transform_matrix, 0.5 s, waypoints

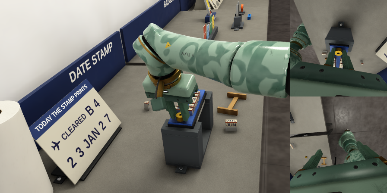R 387 -181 363, 0 -1 -100, -71 -71 1, 110. L 239 536 151, 14 -29 -95, 89 45 -1, 22. Base. Camera -256 892 535, 78 -42 -47, -54 -83 -14
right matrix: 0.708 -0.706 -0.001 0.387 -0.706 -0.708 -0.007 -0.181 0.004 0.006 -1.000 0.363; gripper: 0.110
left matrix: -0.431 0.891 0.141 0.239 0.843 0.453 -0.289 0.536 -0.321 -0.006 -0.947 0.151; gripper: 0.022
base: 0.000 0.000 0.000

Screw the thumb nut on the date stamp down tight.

right matrix: 0.708 -0.706 -0.002 0.388 -0.706 -0.708 -0.008 -0.181 0.004 0.006 -1.000 0.363
left matrix: -0.442 0.891 0.105 0.239 0.863 0.454 -0.223 0.535 -0.246 -0.008 -0.969 0.149; gripper: 0.035
